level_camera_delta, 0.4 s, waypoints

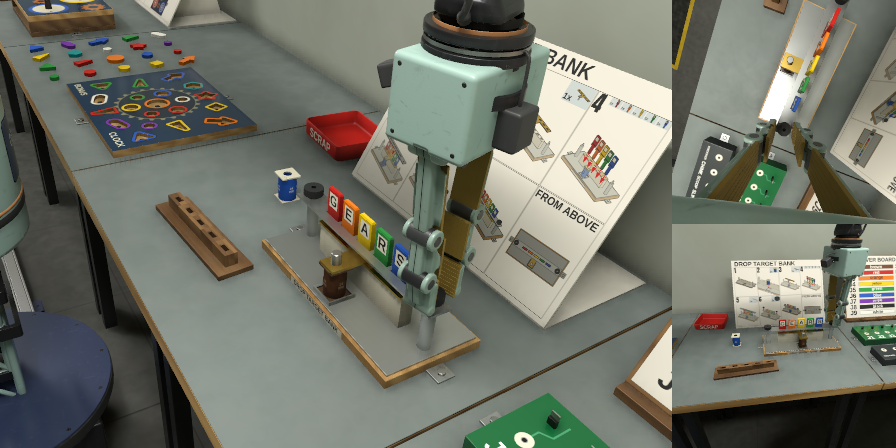R 124 400 527, 0 100 0, 69 0 72, 32. Base. Camera 506, 3 54 84, 100 -6 0

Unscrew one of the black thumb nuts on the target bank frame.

R501500500500579500500 B500500500
